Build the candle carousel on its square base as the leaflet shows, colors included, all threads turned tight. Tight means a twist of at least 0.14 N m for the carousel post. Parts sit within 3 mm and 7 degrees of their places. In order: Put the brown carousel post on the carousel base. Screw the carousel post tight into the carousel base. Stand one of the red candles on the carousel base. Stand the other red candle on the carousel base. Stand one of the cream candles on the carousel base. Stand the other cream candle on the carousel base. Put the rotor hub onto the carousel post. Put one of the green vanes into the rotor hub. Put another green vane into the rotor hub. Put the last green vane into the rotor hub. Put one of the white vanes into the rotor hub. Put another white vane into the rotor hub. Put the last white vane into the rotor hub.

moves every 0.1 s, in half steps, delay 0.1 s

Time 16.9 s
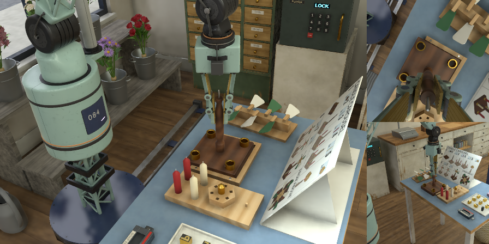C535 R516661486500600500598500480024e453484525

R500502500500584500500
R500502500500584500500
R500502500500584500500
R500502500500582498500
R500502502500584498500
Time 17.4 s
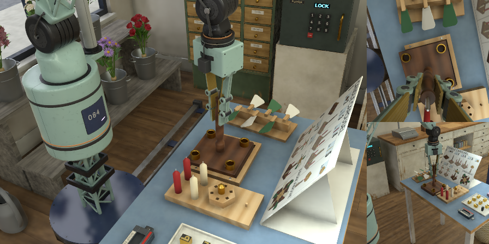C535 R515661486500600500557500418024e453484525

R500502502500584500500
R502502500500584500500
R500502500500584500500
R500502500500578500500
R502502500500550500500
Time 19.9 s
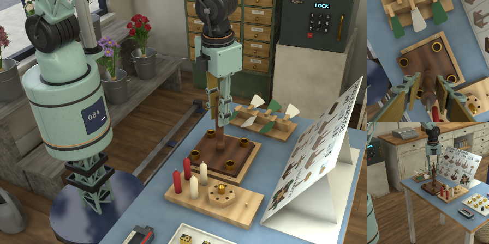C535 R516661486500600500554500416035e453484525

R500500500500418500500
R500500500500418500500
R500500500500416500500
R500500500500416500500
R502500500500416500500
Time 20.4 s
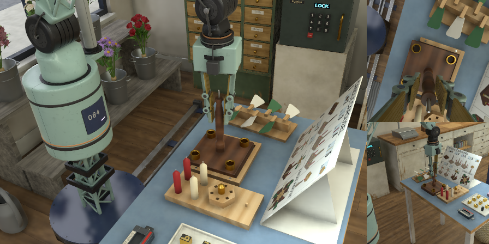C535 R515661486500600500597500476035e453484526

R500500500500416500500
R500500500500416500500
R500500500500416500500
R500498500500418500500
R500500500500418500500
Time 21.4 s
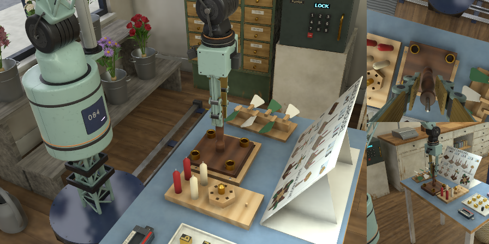C535 R516661486500600500529500596035e453484525

R502500500500416500500
R500500500500416500500
R500500500500418500500
R500500500500418500500
R500500500500416500500
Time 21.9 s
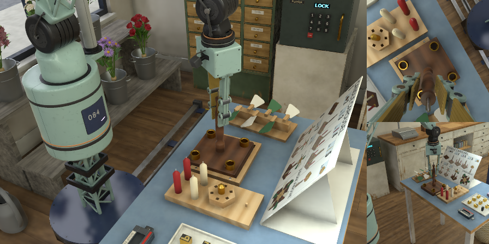C535 R516661486500600500455500589035e453484525

R500500500500416500500
R500500500500416500500
R500500500500416500500
R500500500500416500500
R500500500500416500500
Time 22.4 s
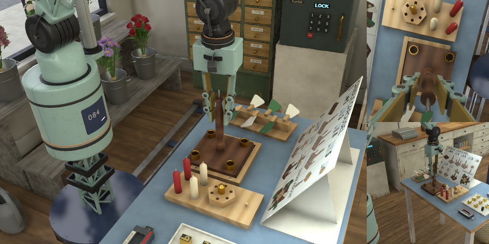C535 R516661486500600500406500534035e453484525

R500500500500416500500
R500500500500418500500
R500500500500418500500
R500500500500416500500
R500500500500426500482
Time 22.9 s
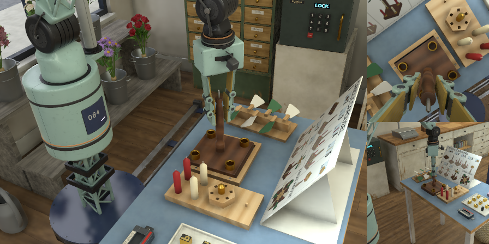C535 R516661486500600500408500461035e453484525

R500500500500456500500
hold
hold
hold
hold
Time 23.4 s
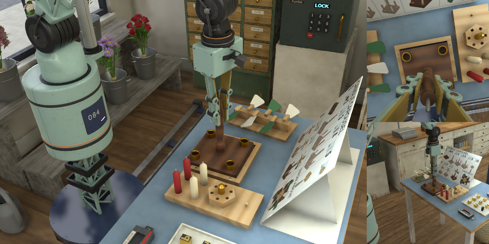C535 R516661486500600500427500431024e453484525

R500500500500510500500
R500500500500540500490
R500500500500570500500
R500500500500584500500
R500500500500584500500
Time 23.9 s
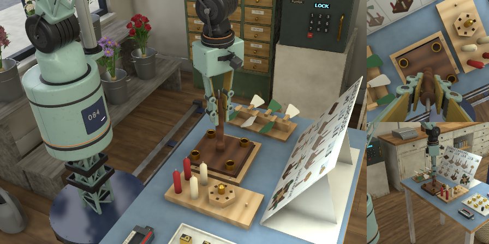C535 R516661486500600500408500460024e453484525

R500500500500582500500
R500500500500582500500
R500500500500584500500
R500500500500584500500
R500500500500584500500
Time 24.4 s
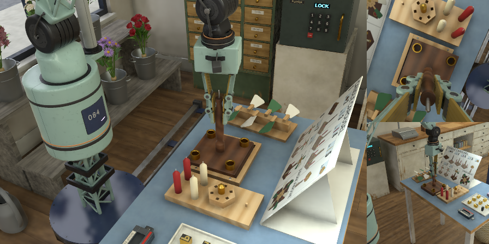C535 R516661486500600500406500534024e453484525

R500500500500584500500
R500500500500584500500
R500500500500584500500
R500500500500584500500
R500500500500584500500
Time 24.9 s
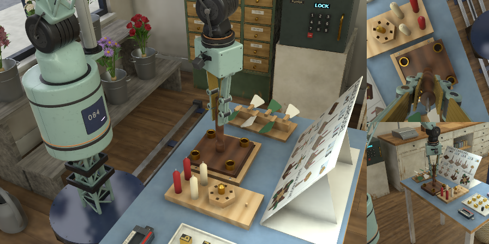C535 R516661486500600500455500589024e453484525

R500500500500584500500
R500500500500584500500
R500500500500584500500
R500500500500584500500
R500500500500584500500
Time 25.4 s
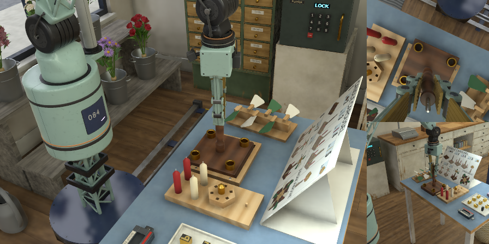C535 R516661486500600500528500596024e454484525

R500500500500584500500
R500500500500582500500
R500500500500582500500
R500500500500584500500
R500500500500584500500
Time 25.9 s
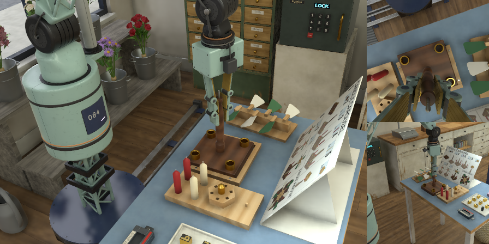C535 R516661486500600500586500550024e453484525

R500500500500584500500
R500500500500584500500
R500500500500584500500
R500500500500584500500
R500500500500584500500
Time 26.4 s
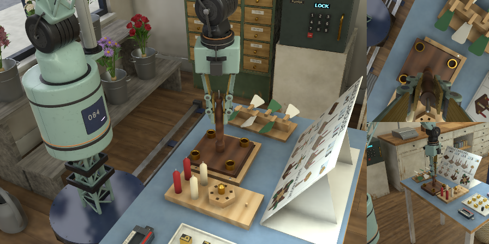C535 R516661486500600500597500477024e453484525

R500500500500584500500
R500500500500582500500
R500500500500584500500
R500500500500584500500
R500500500500584500500
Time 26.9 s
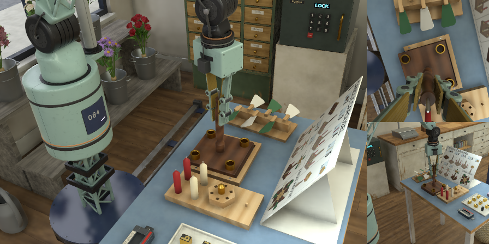C535 R516661486500600500555500416024e453484525

R500500500500584500500
R500500500500584500500
R500500500500584500500
R500500500500574500500
R500500500500542500500
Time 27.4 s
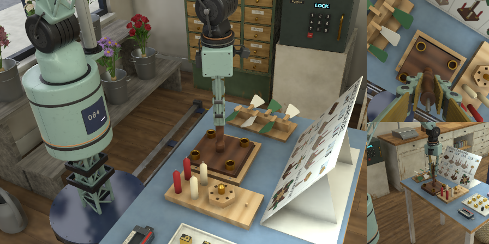C535 R516661486500600500483500402024e453484525

R500500500500514500500
hold
hold
R500500500500500500511
hold
hold
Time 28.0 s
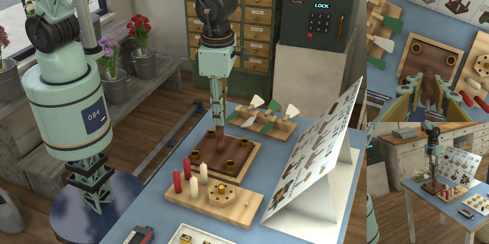C535 R516661486500600500471500404024e453484525

hold
R500500500500490500500
R500500500500460500500
R500500500500430500500
R500500500500416500500
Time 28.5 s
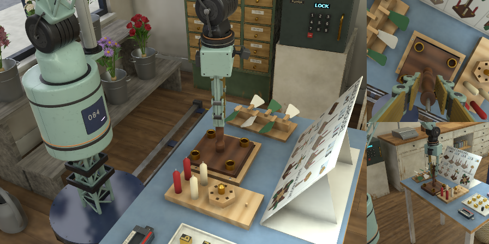C535 R516661486500600500489500401035e453484525

R500500500500416500500
R500500500500416500500
R500500500500416500500
R500500500500416500500
R500500500500416500500
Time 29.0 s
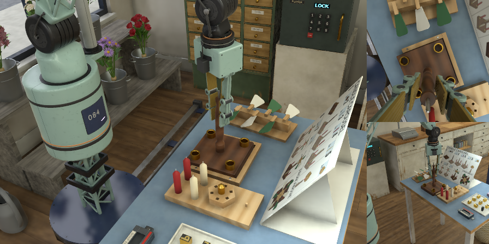C535 R516661486500600500560500420035e453484525

R500500500500416500500
R500500500500418500500
R500500500500418500500
R500500500500416500500
R500500500500416500500
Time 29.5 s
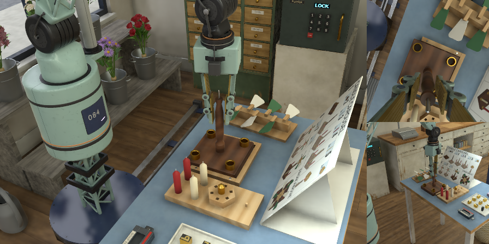C535 R516661486500600500599500483035e453484525

R500500500500416502500
R500500498500416502500
R500500500500416500500
R500500500500418500500
R500500500500418500500
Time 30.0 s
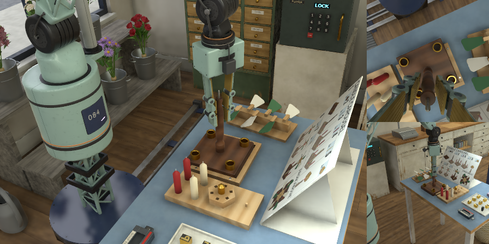C535 R516661486500600500583500556035e454484525

R502500500500416500500
R500500500500416500500
R500500500500416500500
R500500500500416500500
R500500500500416500500
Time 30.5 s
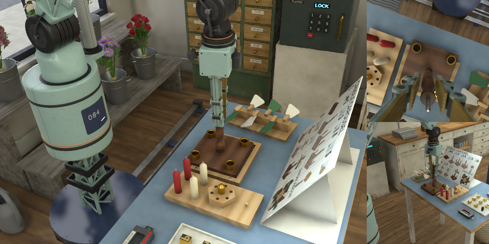C535 R516661486500600500522500598035e454484525

R500500500500416500500
R500500500500416500500
R500500500500418500500
R498500500500416500500
R500500500500416500500
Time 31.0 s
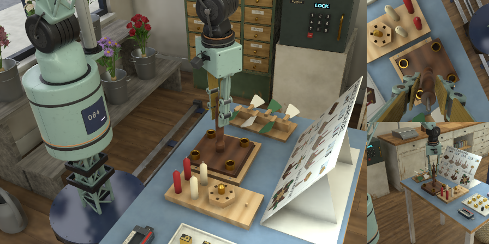C535 R516661486500600500449500586035e454484525

R500500500500416500500
R500500500500418500500
R500500500500418500500
R500500500500416500500
R500500500500416500500
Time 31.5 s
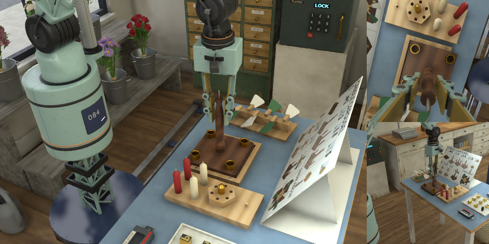C535 R516661486500600500404500527035e454484525

R500500500500416500500
R500500500500416500500
R500500500500416500500
R500500500500418500500
R500500500500428500500
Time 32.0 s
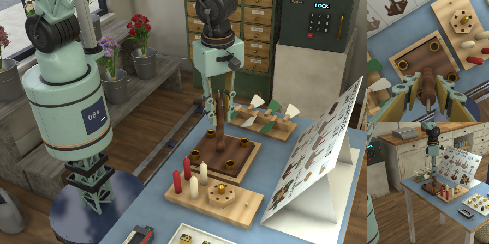C535 R516661486500600500412500453035e454484525

R500500500500456500500
hold
hold
R500500500500502500482
hold
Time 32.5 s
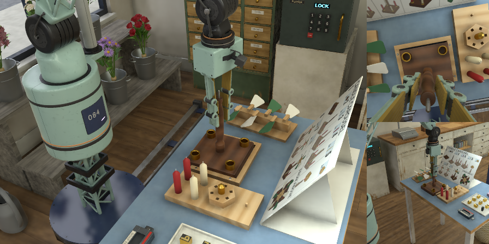C535 R516661486500600500427500431035e454484525

hold
hold
hold
hold
R500500500500510500490
R500500500500540500500
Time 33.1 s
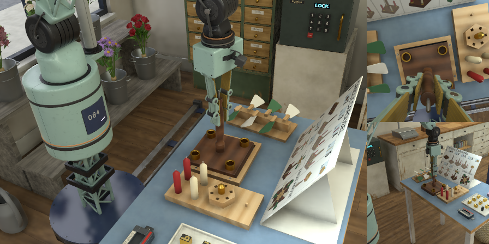C535 R516661486500600500427500432024e454484525

R500500500500568500500
R500500500500582500500
R500500500500584500500
R500500500500584500500
R500500500500584500500
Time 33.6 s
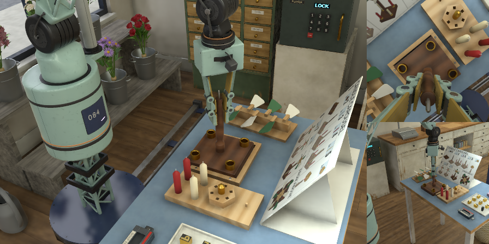C535 R516661486500600500402499481024e454484525

R500500500500584498500
R500500500500584498500
R500500500500584500500
R500500500500584500500
R500500500500584500500
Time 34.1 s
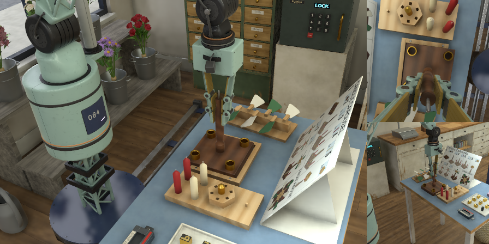C535 R516661486499600500416500554024e454484525

R500500500500584500500
R500500500500584500500
R500500500500584498500
R502500500500584500500
R502500500500582500500
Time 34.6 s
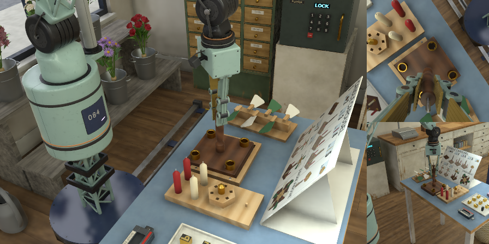C535 R516661486500600500476500597024e454484525

R502500500500582500500
R500500500500584500500
R500500500500584500500
R500500500498584500500
R500500500498584500500
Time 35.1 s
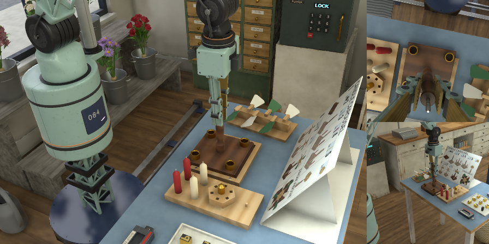C535 R516661486500600500549500587024e454484525

R500500500500584500500
R500500498500584500500
R500500500500584500500
R500500500500584500500
R500500500500582500500
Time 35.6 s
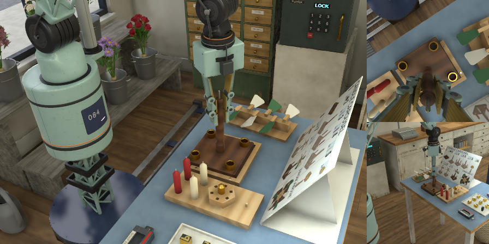C535 R516661486500600500596500529024e454484525

R500500500500582500500
R500500500500584500500
R500500500500584500500
R500500500500584500500
R500500500500584500500
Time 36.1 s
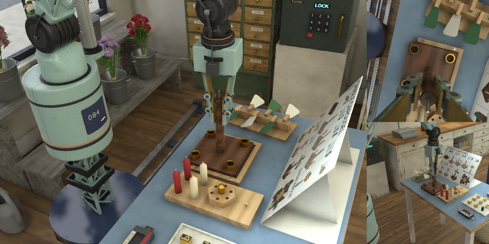C535 R516662486500600500590500456024e454484525

R500500500500584500500
R500500500500584500500
R500500500500584500500
R500500500500584500500
R500500500500584500500
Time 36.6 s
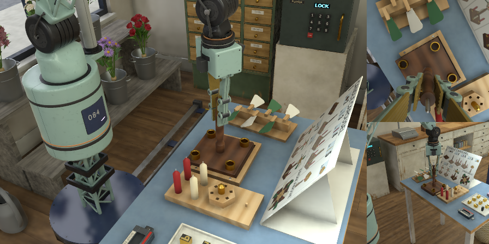C535 R516662486500600500535500406024e454484525

R500500500500584500500
R500500500500574500500
R500500500500544500500
hold
hold
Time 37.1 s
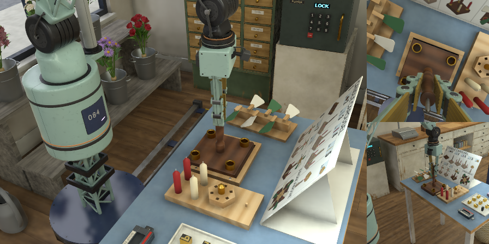C535 R516662486500600500471500404024e454484525

R500500500500500500511
hold
hold
hold
R500500500500498500500
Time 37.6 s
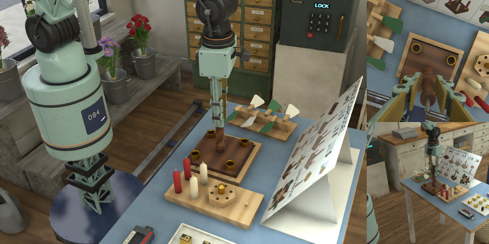C535 R516662486500600500471500404035e454484525

R500500500500476500500
R500500500500444500500
R500500500500422500500
R500500500500416500500
R500500500500414500500
